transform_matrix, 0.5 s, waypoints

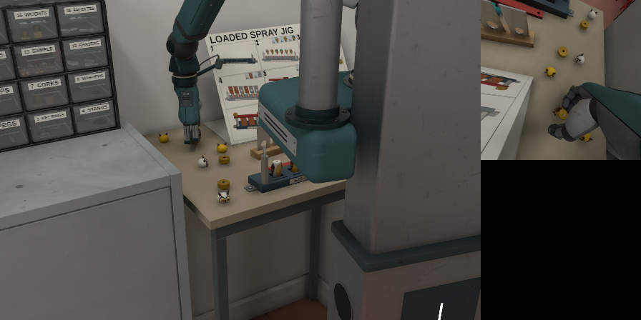R 613 223 36, 56 -22 -80, -74 29 -60, 27, tips 15 28 125, 22 69 99, 5 72 105. Base. Camera -693 450 551, 88 -23 -42, -26 -96 -2
matrix: -0.367 -0.744 0.558 0.613 -0.930 0.292 -0.221 0.223 0.002 -0.601 -0.799 0.036; gripper: 0.027; thumb: 0.015 0.028 0.125; index: 0.022 0.069 0.099; middle: 0.005 0.072 0.105
base: 0.000 0.000 0.000

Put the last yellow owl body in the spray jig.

matrix: -0.366 -0.744 0.559 0.613 -0.930 0.292 -0.221 0.223 0.002 -0.601 -0.799 0.036; gripper: 0.015; thumb: 0.016 0.042 0.121; index: 0.023 0.069 0.099
